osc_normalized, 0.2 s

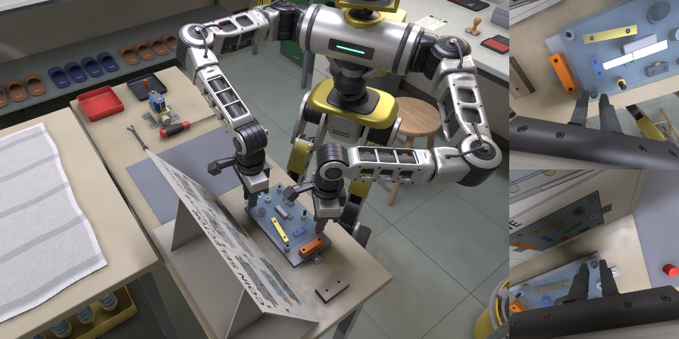R 475 -96 50, -1 -1 -100, -61 -80 1, 18. L 459 86 50, 0 0 -100, -87 -50 0, 18. Base. Camera 1008 202 803, -61 -33 -73, -47 88 0

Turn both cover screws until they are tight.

[0.001, 0.000, -0.018, 0.000, 0.000, 0.000, 0.67, 0.002, -0.001, -0.016, 0.000, 0.000, 0.000, 0.67, 0.000, 0.000, 0.000]
